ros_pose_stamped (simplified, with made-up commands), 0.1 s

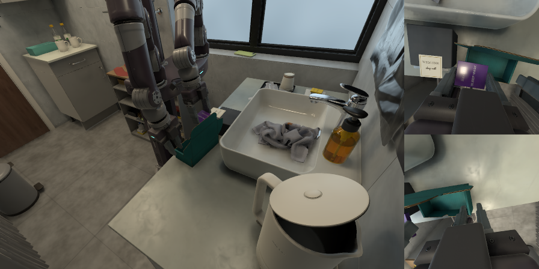R 303 -381 88, 13 16 -98, -13 -98 -17, 24. L 320 -215 133, 23 -1 -97, -10 -100 -1, 69. Base. Camera 667 -736 559, -43 63 -64, 86 51 -7
right_pose: {position: {x: 0.3034, y: -0.3810, z: 0.0884}, orientation: {x: -0.992, y: 0.072, z: -0.059, w: 0.084}}
right_gripper: {position: 0.0240}
left_pose: {position: {x: 0.3199, y: -0.2153, z: 0.1325}, orientation: {x: -0.992, y: 0.049, z: -0.117, w: 0.001}}
left_gripper: {position: 0.0688}
base: {forward: 0.0000, left: 0.0000, turn_left: 0.000}

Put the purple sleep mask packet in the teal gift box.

right_pose: {position: {x: 0.3041, y: -0.3811, z: 0.0880}, orientation: {x: -0.992, y: 0.072, z: -0.058, w: 0.084}}
left_pose: {position: {x: 0.3212, y: -0.2554, z: 0.0922}, orientation: {x: -0.992, y: 0.064, z: -0.111, w: -0.008}}
left_gripper: {position: 0.0670}
base: {forward: 0.0000, left: -0.0002, turn_left: 0.000}
